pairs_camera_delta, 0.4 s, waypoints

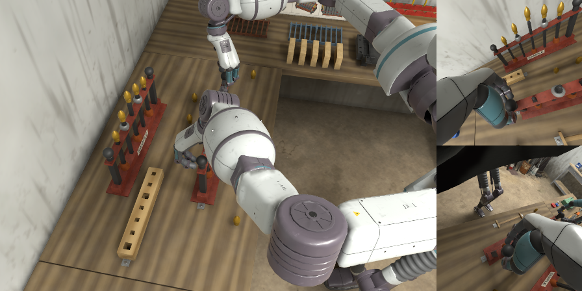R 24 -255 1457, -11 43 90, 38 85 -36, 34, tips 22 31 153, 34 86 155, 9 86 155. L -51 42 1213, 26 61 75, 96 -15 -21, 34, tips 21 -31 153, 33 -85 154, 9 -85 155. Camera 1172, 0 -63 -77

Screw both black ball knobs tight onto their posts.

R: position x=+2 y=+0 z=+1 rotation rx=+0.9 ry=-31.4 rz=-39.3 grip=+1 thumb thumb_x=+0 thumb_y=+1 thumb_z=+0 index index_x=+0 index_y=+0 index_z=+0 middle middle_x=+0 middle_y=+0 middle_z=+0 | L: position x=+1 y=-1 z=+1 rotation rx=-0.6 ry=-32.1 rz=-39.3 grip=-1 thumb thumb_x=+0 thumb_y=+0 thumb_z=+0 index index_x=+0 index_y=+0 index_z=+0
